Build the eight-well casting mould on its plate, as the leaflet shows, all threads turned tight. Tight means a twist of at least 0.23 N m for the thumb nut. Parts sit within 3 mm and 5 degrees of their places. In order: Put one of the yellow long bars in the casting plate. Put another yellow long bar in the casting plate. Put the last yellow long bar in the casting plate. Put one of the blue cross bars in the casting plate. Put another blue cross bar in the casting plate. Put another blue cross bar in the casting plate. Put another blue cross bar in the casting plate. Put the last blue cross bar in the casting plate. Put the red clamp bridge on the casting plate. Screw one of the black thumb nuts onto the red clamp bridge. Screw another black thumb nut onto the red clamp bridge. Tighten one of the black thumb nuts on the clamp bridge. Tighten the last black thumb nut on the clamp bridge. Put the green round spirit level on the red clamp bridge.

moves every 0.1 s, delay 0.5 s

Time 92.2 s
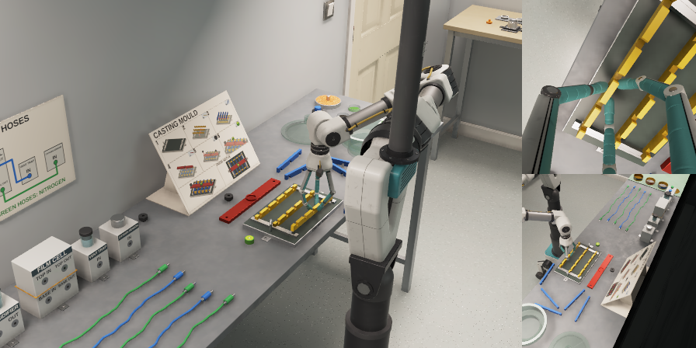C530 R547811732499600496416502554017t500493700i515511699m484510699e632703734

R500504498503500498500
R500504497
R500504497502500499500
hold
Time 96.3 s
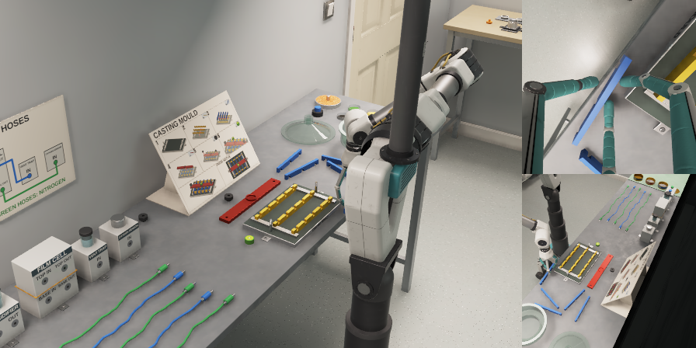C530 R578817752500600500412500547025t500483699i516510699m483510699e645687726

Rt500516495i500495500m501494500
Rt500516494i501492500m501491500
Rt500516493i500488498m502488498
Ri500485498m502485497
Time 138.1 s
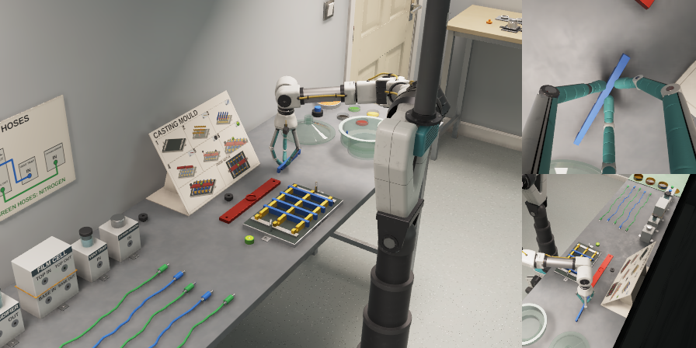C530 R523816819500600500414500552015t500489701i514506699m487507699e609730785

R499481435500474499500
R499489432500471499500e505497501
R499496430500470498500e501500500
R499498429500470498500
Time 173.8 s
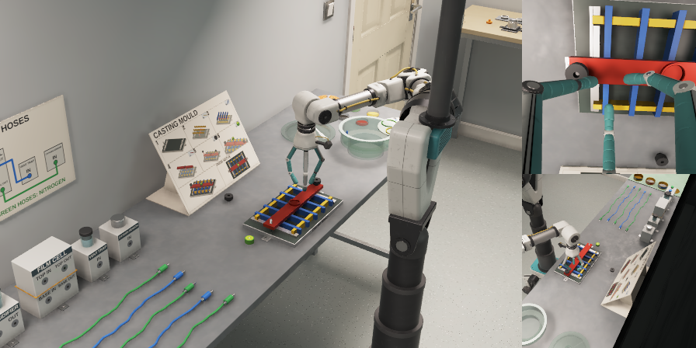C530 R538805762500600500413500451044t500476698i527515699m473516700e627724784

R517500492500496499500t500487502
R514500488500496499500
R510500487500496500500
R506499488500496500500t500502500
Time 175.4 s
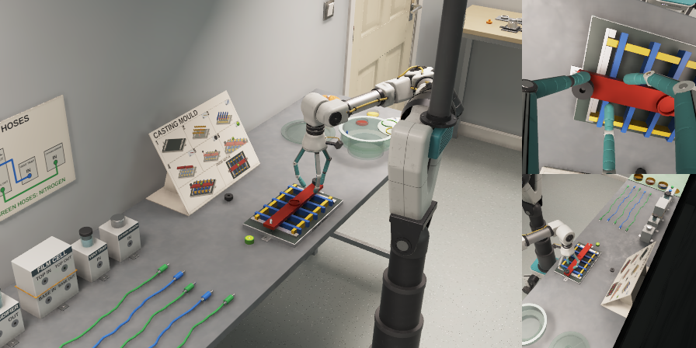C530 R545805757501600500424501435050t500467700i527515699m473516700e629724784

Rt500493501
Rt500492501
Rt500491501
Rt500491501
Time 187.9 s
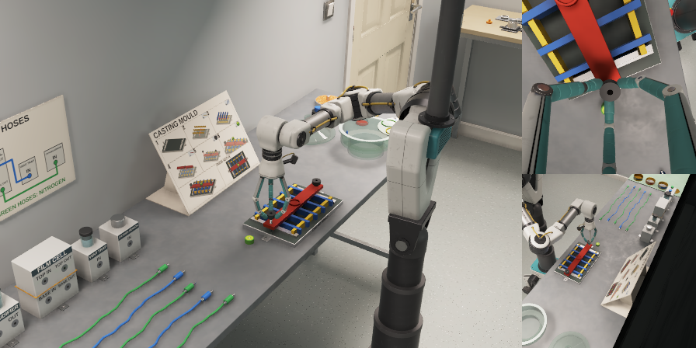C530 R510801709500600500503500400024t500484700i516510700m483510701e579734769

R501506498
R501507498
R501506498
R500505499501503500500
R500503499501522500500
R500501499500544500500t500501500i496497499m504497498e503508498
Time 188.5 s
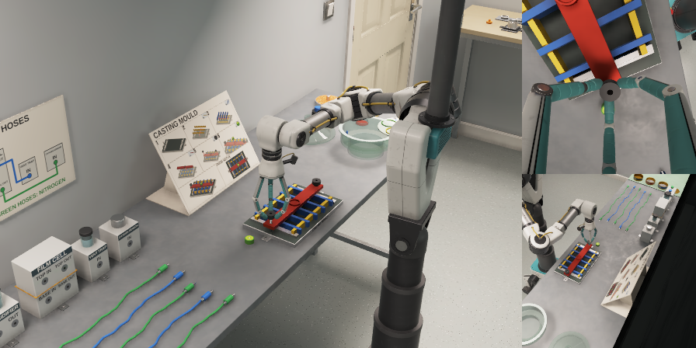C530 R510802710500600500503500400024t500484700i516510700m483510701e579735769

R501499499500561500500t500502500i493495498m507494497
R501499499500568500500t500503499i490493496m509491496
R500499499500570500500t500506498i486492495m511489495
R500500499501567500500t500508497i482491493m513486494
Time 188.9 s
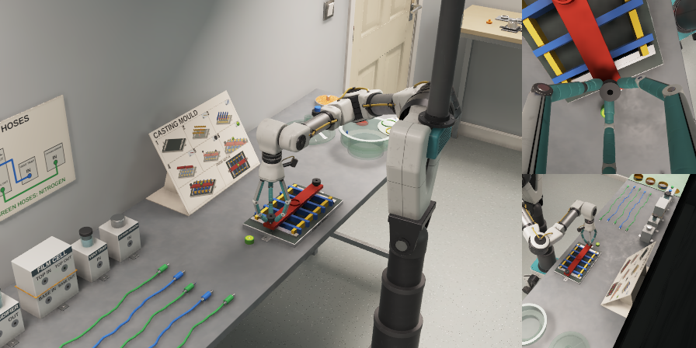C530 R510804709500600500502500400024t500484700i516510700m483510701e579736768

R501499500501548500500t500511496i480492493m515485493
R501499500501527500500
hold
hold
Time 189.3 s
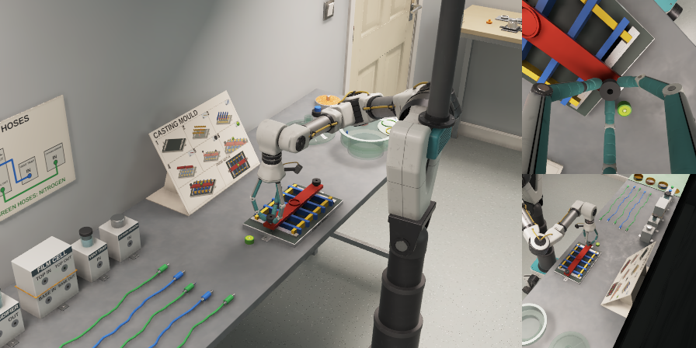C530 R510805709500600500440500420025t500482700i518509700m484510700e580741767

hold
hold
R493498491500492500500t500501500i498499500m502500500
R487497482500485500500t500501500i500500501m500500501
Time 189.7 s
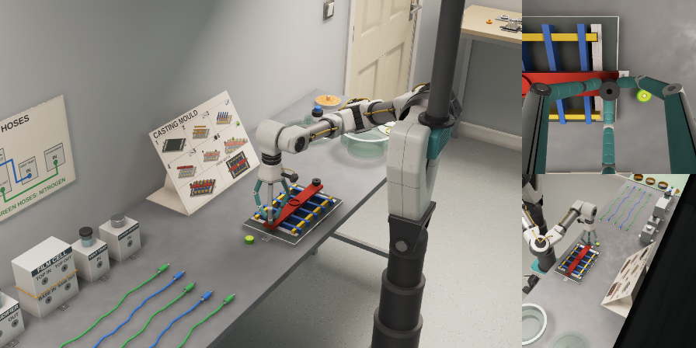C530 R510805709500600500408500460024t500482700i517509700m484508700e581744765

R487496477500479500500t500500499i501501500m499501500
R490497475500477501500t500503499i503502500
R491498477500477501500t500507498m498501499
R490498479500477501500i503502500m497502500
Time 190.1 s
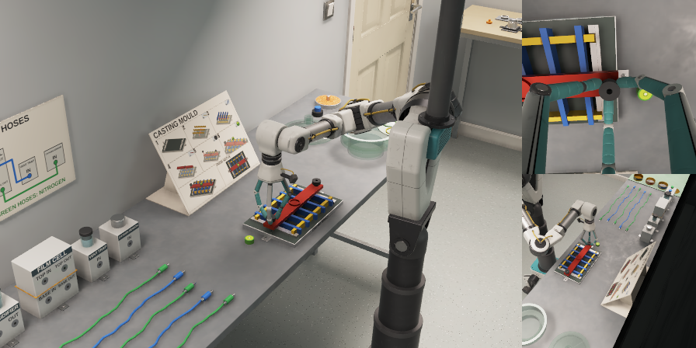C530 R510805709500600500408500460025t500481700i517509700m483508700e581744765

R486498484500477501500t500507497i507504499m493504500
R484498491500476501500t500504497i508505499m492505500
R485498500500476501500t500500498
R489497508500476501500t500497499i502502500
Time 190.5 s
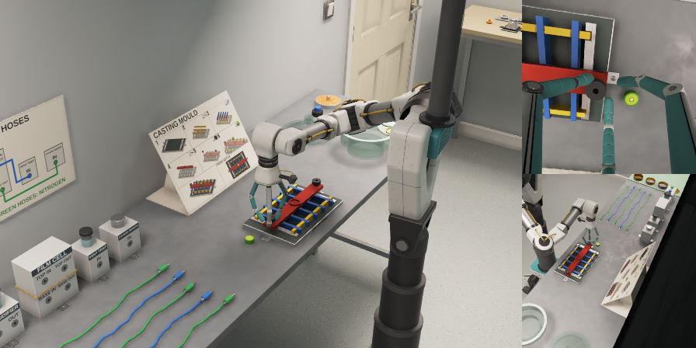C530 R508804703501600500420501440036t500467702i518510700m482509700e575743761

R498498511500476500500t500496500
R505499513500477500500t500495500
R510500512500477500500t500494501
R513501511500477500500t500491502
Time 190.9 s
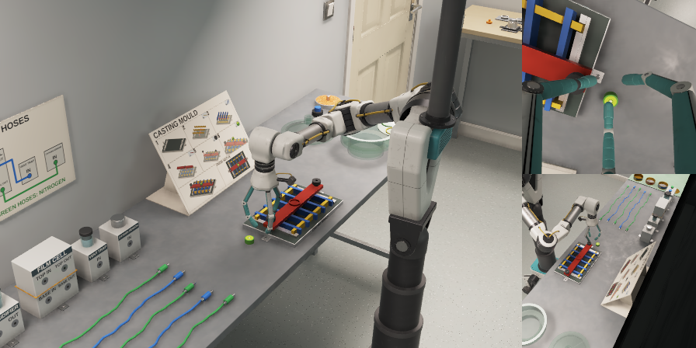C530 R503804698500600500437500422045t500474698i526515699m474514700e570742759

R518501508500477500500t500488503
R521501503500477499500t500488503
R524501499500478499500t500489503
R522501495500478499500
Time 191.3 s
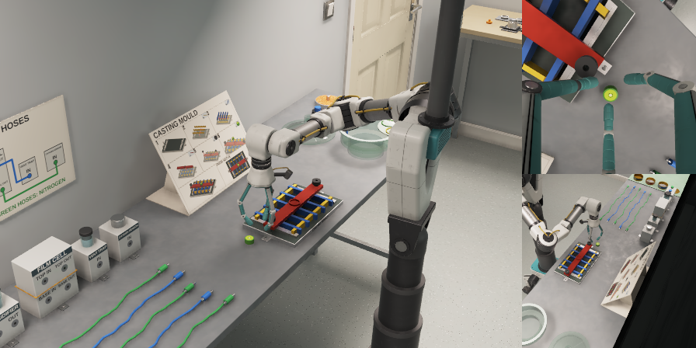C530 R502804702500600500460500408043t500477697i527516700m473515700e572739762

R519500494500478500500
R516500493500477500500t500502500
R514499490500477500500t500504500
R512499488500478500500t500506499
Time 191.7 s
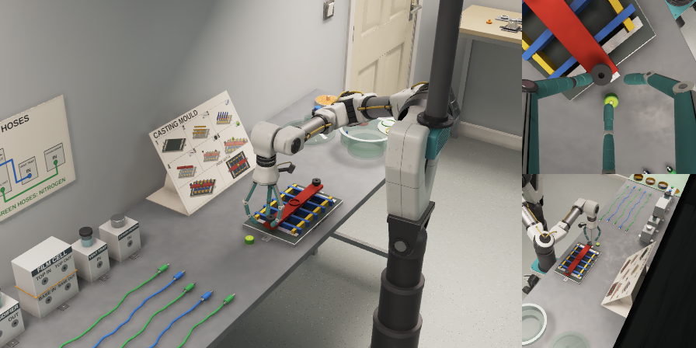C530 R508804705500600500485500401053t500463700i527516700m473515700e576737766

R508499484500478500500t500507499
R505499482500478500500t500510498
R498498483500477500500t500512498e490493497
R490498485500477500500t500514498
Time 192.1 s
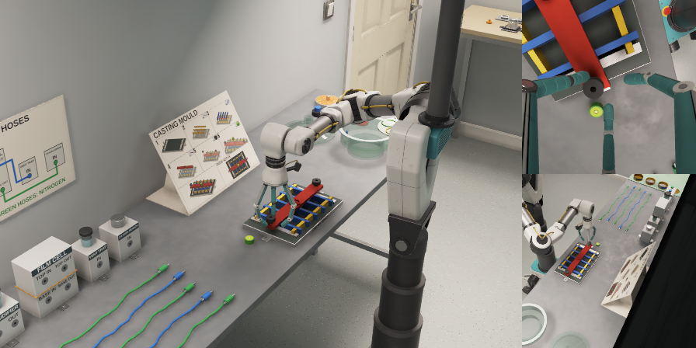C530 R514804703500600500510500401054t500462701i527516700m473515700e578736768

R483497492500476501500t500511498
R481498500500476500500
R489499509500476500500t500498500
R496499514500477500500t500495501
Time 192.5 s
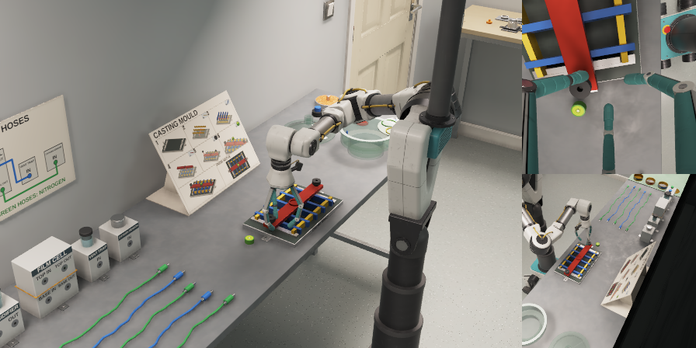C530 R518805700501600500533500406051t500465700i527516700m473515700e577735767

R501499517500478500500t500494501
R504499518500478500500t500492502
R507499520501479500500t500489503
R511500520501479500500t500489502
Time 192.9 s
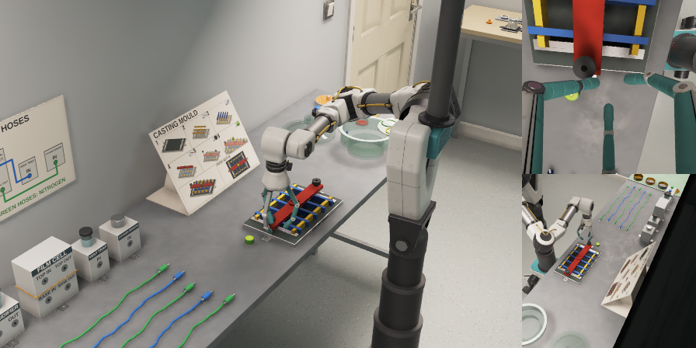C530 R512804698500600500557500418043t500477698i527516700m473515700e573732766

R515501519501479500500t500495501
R515500514500478500500
R515499509500478500500t500503499
R515499505500478499500t500505499
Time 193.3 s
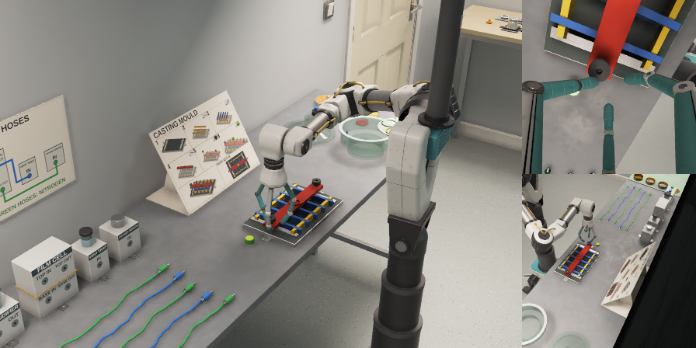C530 R511804703500600500577500436048t500471700i527516700m473515700e576730769

R516499500500478499500t500506499
R516499497500478500500
R514499491500478500500t500508499
R510499486500477500500t500509499
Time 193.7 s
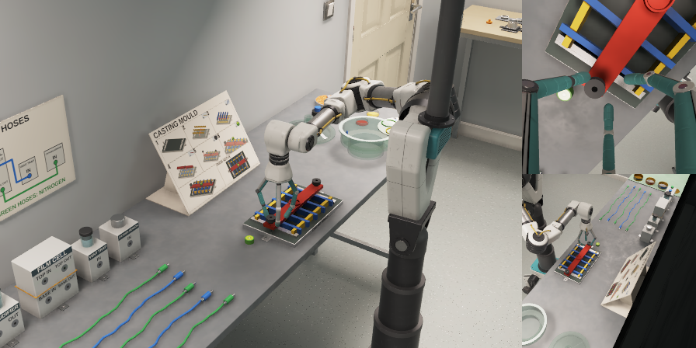C530 R516805710499600500590500457052t500464701i527516700m473515700e582727773

R502499482500477500500t500508499
R494499480499476500500t500504499
R487499489500477500500t500499500
R484499497500477500500t500496501
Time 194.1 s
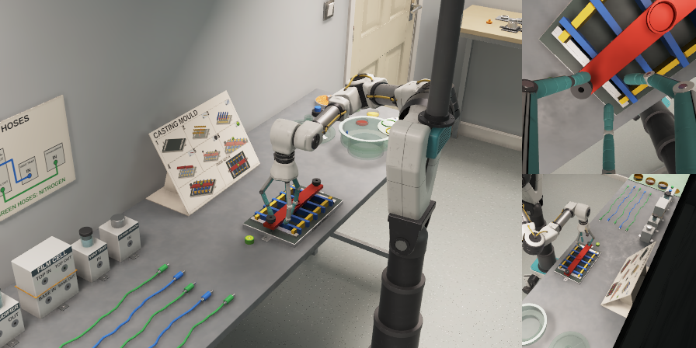C530 R521805711500600500598500479051t500465700i527516700m473515700e585726775

R484499504500477500500t500492502
R484499509500478500500t500489502
R486499514500478500500t500489501
R488499517501480501500t500489501
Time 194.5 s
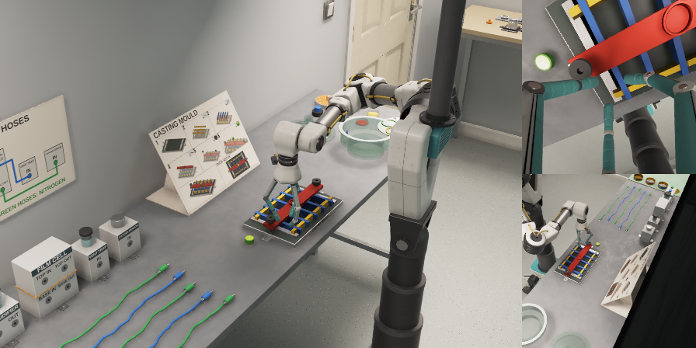C530 R521805706500600500600500505042t500479698i527516700m473515700e581725773

R491499516501486501500t500492501
hold
Rt500502500
Rt500505500
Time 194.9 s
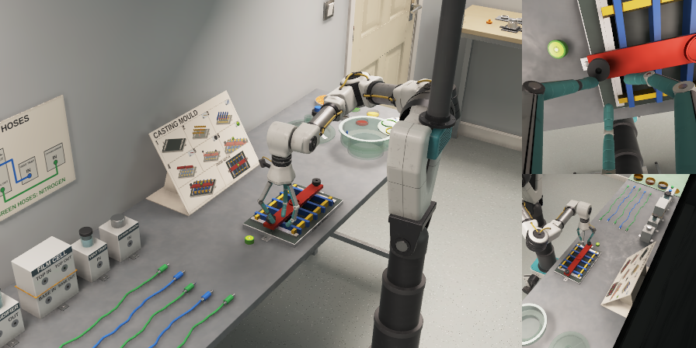C530 R516805707501600499595500532047t500472699i527516700m473515700e579723773

Rt500507500
Rt500508499
Rt500509499
R501499501t500509499
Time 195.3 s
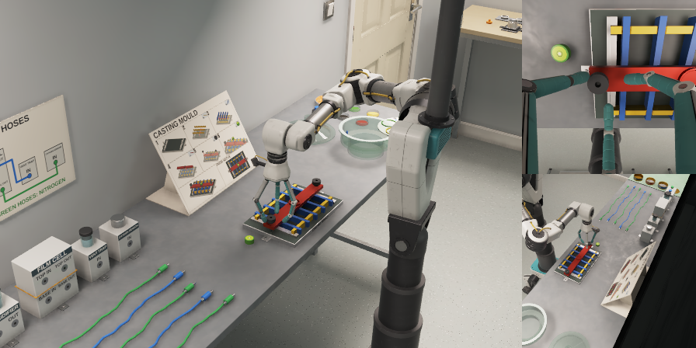C530 R514805711500600500590500544054t500462700i527516700m473515700e580722774

R501499504t500510498
R501499508t500511498
R502499511t500511498
R506500512t500512498
R510500511t500513497
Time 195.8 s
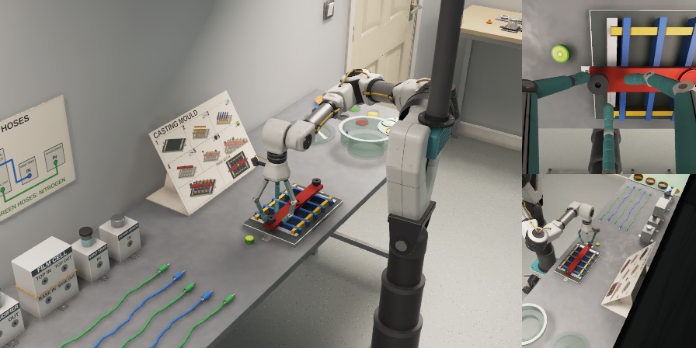C530 R514805711500600500590500544052t500464700i527516700m473515700e580722774

R514500508t500514497
R518500503t500514497
R519499497t500510498
R518499491t500505499
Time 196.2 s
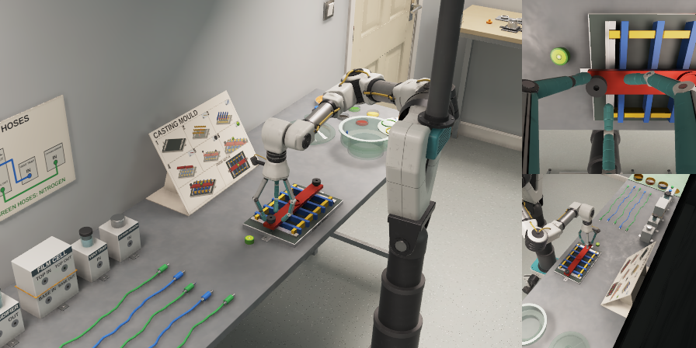C530 R513805713500600500590501544052t500465700i527516700m473515700e581721775

R514499487t500498501
R508499484t500492502
R501499483t500492502
R495499484t500494501
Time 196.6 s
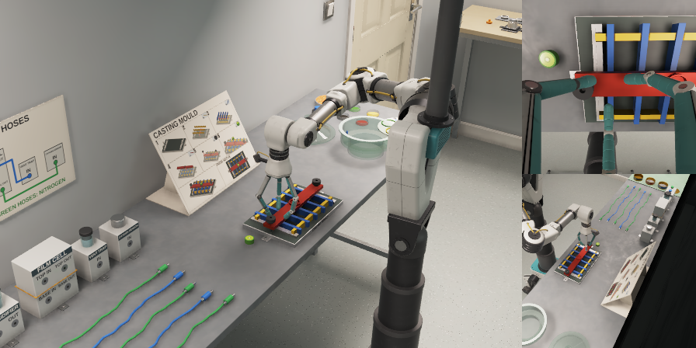C530 R517805717500600500590500543044t500476698i527516700m473515700e586721777

R489499486t500493501e486498494
R486499489t500490502
R483498494t500488502
R483498500t500487502
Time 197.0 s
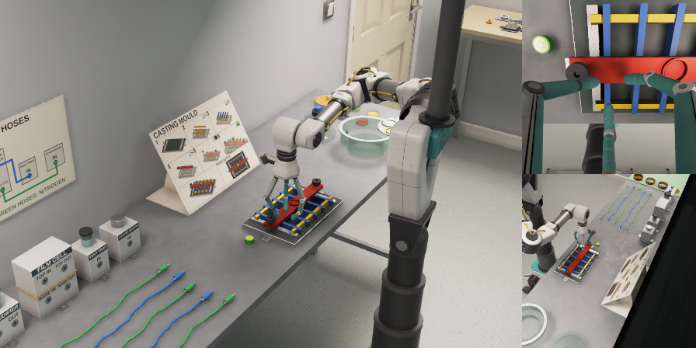C530 R521805713500600500590500543044t500476699i527516700m473515700e586722777

R484499506t500486502
R487499510t500492501
R493500511
R496499510t500502500
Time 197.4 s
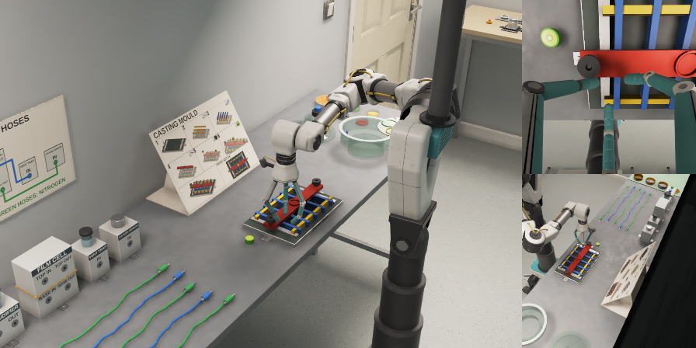C530 R520805708500600500590500544044t500477698i527516700m473515700e581722774

R499499509t500504500
R500499510t500506499
R504499510t500507499
R508499509t500509499
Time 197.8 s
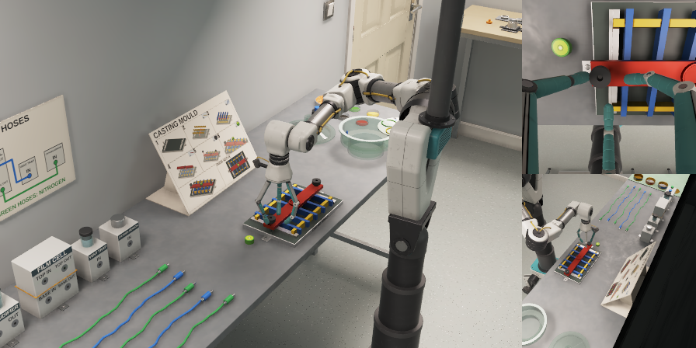C530 R514805710500600500590500544054t500462700i527516700m473515700e580721774

R512499507t500510499
R516499504t500511498
R519500498t500511498
R520500492t500510498
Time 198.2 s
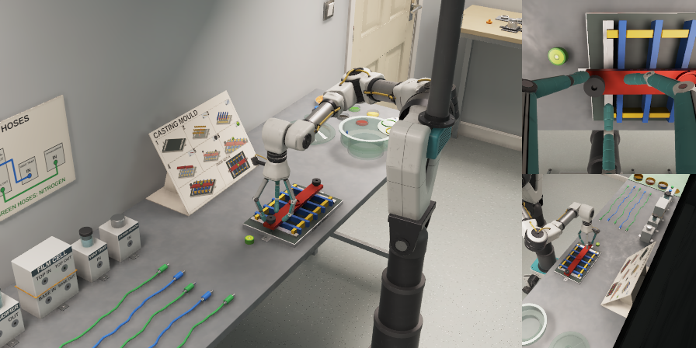C530 R514805713500600500590500543053t500462700i527516700m473515700e581721775

R516499485t500506499
R510499480
R501499481t500497501
R495500483t500495501
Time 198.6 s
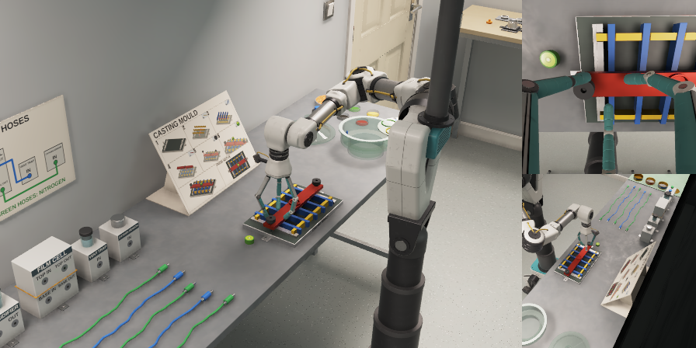C530 R516805717499600500591501542050t500468700i527516700m473515700e586720777

R490500486t500493501
R487500489t500489502
R487500489t500487503
R490499487t500485503
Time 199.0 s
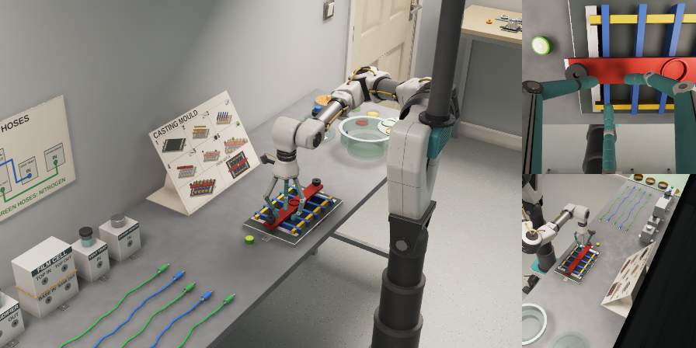C530 R521805713500600500590500543044t500476698i527516700m473515700e585721777

R490500488t500487502
R486501491t500493501
R482502499t500503500
R480502508t500506499
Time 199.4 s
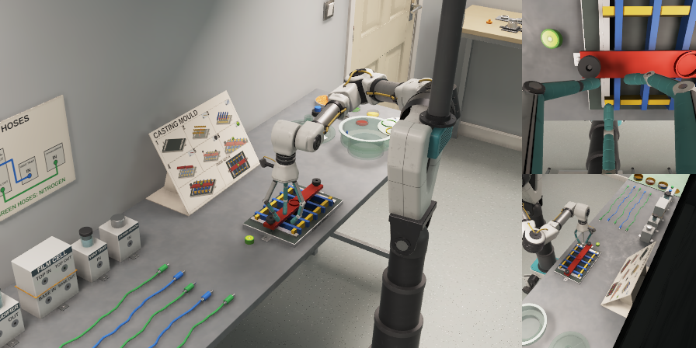C530 R519805709500600500590500544043t500478698i527516700m473515700e581722774

R483501512t500506499
R490500509
R496499504
hold
